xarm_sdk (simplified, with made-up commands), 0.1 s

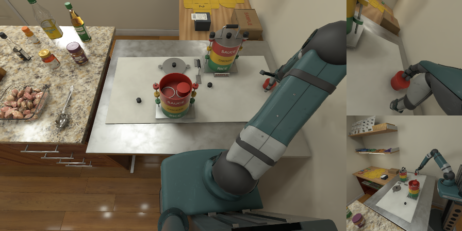R 518 -397 67, 1 -1 -100, 74 -67 2, 67, tips 15 6 125, 24 88 125, 6 88 126. Base. Head -4 62. Camera 4 168 764, 46 -3 -88, -7 -100 0
arm.set_servo_cartesian([517.8, -397.1, 67.3, 179.0, 0.1, 47.7])
arm.set_gripper_position(593)
arm.move_thumb(15.2, 5.8, 124.6)
arm.move_index(24.0, 87.7, 125.3)
arm.move_middle(6.4, 87.7, 125.6)
base.move(0.0, 0.0, 0.0)
head.move(-4.3, 62.2)

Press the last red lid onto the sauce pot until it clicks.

arm.set_servo_cartesian([522.7, -399.9, 72.7, 179.9, -0.1, 47.7])
arm.set_gripper_position(620)
arm.move_thumb(15.3, 5.2, 124.6)
arm.move_index(24.0, 88.0, 125.4)
arm.move_middle(6.4, 90.6, 126.6)
